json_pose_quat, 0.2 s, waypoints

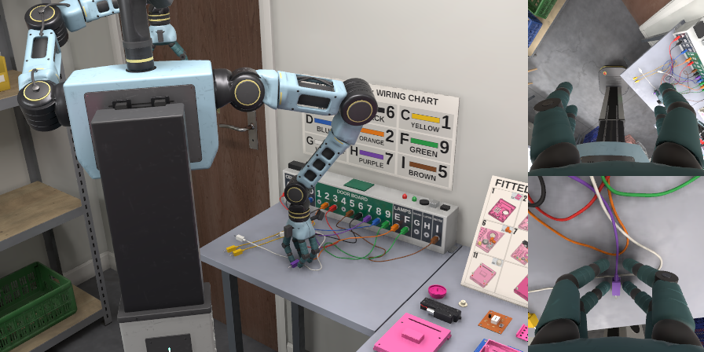R 155 -368 15, 0 0 -100, -84 -54 0, 16, tips 18 -16 131, 19 17 131, -19 17 131, -19 -16 131. L 411 -31 530, 0 0 -100, 0 -100 0, 112, tips 19 66 131, 19 -66 131, -19 -66 131, -19 66 131. Base. Camera -1314 -152 936, 91 -8 -40, -11 -99 -5
{"right": {"position": [0.155, -0.368, 0.015], "rotation": [0.000, 0.878, -0.479, 0.001], "gripper": 0.016, "thumb": [0.018, -0.016, 0.131], "index": [0.019, 0.017, 0.131], "middle": [-0.019, 0.017, 0.131], "ring": [-0.019, -0.016, 0.131]}, "left": {"position": [0.411, -0.031, 0.530], "rotation": [0.001, -1.000, 0.000, 0.001], "gripper": 0.112, "thumb": [0.019, 0.066, 0.131], "index": [0.019, -0.066, 0.131], "middle": [-0.019, -0.066, 0.131], "ring": [-0.019, 0.066, 0.131]}, "base": [0.000, 0.000, 0.000]}

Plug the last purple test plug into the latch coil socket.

{"right": {"rotation": [0.003, 0.878, -0.479, 0.001], "gripper": 0.017, "ring": [-0.019, -0.018, 0.131]}, "left": {"position": [0.411, -0.032, 0.530]}}
